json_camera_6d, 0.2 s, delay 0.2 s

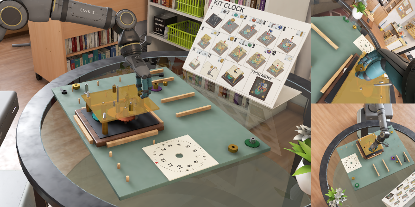R -39 -34 1184, -3 86 50, 45 46 -77, 18, tips 12 22 105, 21 51 106, 5 53 106. Base. Camera 649, 3 -87 -49
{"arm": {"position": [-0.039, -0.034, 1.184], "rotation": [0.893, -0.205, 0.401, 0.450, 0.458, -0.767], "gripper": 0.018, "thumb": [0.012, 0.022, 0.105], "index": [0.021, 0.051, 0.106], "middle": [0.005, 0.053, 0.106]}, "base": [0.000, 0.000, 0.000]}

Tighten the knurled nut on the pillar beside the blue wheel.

{"arm": {"position": [-0.040, -0.035, 1.186], "rotation": [0.996, -0.023, 0.088, 0.088, 0.491, -0.866], "gripper": 0.003, "thumb": [0.015, 0.041, 0.099], "index": [0.018, 0.041, 0.102], "middle": [0.005, 0.043, 0.101]}, "base": [0.000, 0.000, 0.000]}
